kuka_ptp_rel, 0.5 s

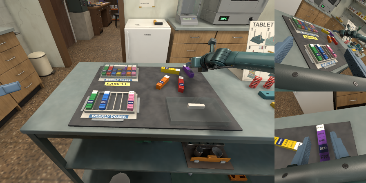R joints 106 53 -121 79 -124 25 56, 698 -379 874, 84 0 -54, -1 -100 0, 42. L joints 10 34 31 114 -78 76 -17, 450 312 967, 62 -78 -7, -70 -60 39, 110. Torso joints 245. Base. Camera 114 -10 1185, 77 -9 -63, -12 -99 0

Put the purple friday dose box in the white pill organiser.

R: PTP_REL {A1 -5.91, A2 -3.81, A3 1.37, A4 -7.04, A5 -1.20, A6 -3.88, A7 0.95}
R: GRIP(35.1)
L: PTP_REL {A1 -0.05, A2 -0.01, A3 0.07, A4 0.05, A5 0.03, A6 0.01, A7 0.00}
